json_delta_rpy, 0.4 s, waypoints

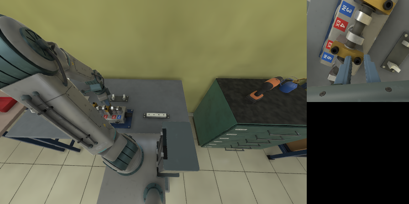R 249 -323 192, 0 0 -100, 51 -86 0, 21. Base. Head -89 54. Camera -75 77 766, 1 -58 -81, -100 -2 0

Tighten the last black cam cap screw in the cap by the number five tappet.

{"arm": {"position": {"x": 0.1, "y": -0.2, "z": 0.2}, "rotation": {"roll": -0.1, "pitch": 0.0, "yaw": 53.7}}, "head": {"pan": 0.1, "tilt": 0.0}}
